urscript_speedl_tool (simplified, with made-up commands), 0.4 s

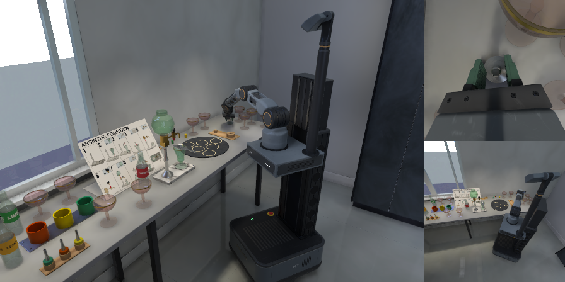R 127 765 2189, 12 79 60, 98 1 -21, 38. Base. Camera 811, -1 40 92, 100 2 0

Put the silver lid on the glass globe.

speedl(in_tool([0.000, 0.000, 0.001, 0.00, 0.00, 0.00]), a=5)
rq_move(168)
set_base([0.000, 0.000, 0.000])
